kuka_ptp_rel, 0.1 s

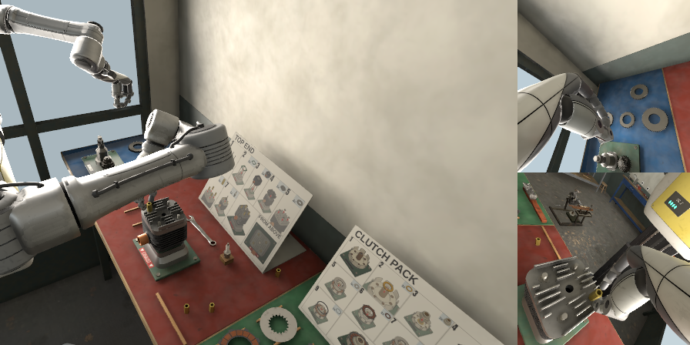R joints 95 18 -98 82 -54 93 43, 426 50 1045, 0 0 -100, -86 -52 1, 9, tips 16 32 134, 17 69 136, 7 46 78, -11 43 71. L joints 88 105 -85 122 -109 69 -107, 504 439 1169, 0 0 -100, -87 -50 0, 0, tips 19 -45 122, 20 -58 123, 7 -47 74, -11 -45 65. Torso joints 819. Base. Camera 155 -748 1757, 53 62 -58, 80 -59 11

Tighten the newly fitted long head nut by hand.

R: PTP_REL {A1 -0.10, A2 0.41, A3 -0.06, A4 0.00, A5 -0.02, A6 0.09, A7 -0.16}
R: SET_middle({middle_x -1.0, middle_y 0.4, middle_z 1.2})
